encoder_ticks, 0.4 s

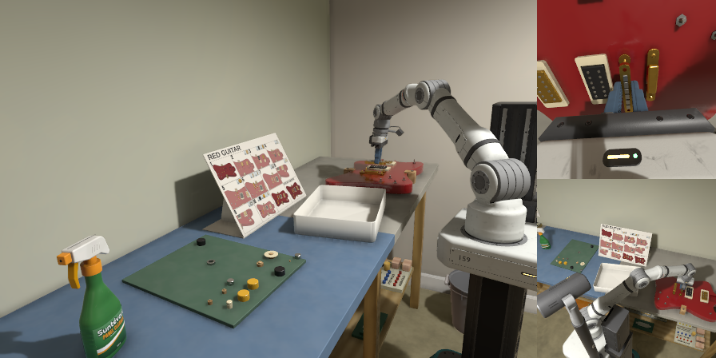R joints 129 51 58 4 67 -50, -374 -562 104, 1 -8 -100, 98 17 0, 15. Torso joints 513. Base. Camera 1204 181 501, -71 -65 -26, -66 75 -5
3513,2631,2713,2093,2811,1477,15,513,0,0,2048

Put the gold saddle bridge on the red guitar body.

3513,2638,2717,2093,2801,1471,9,513,0,0,2048
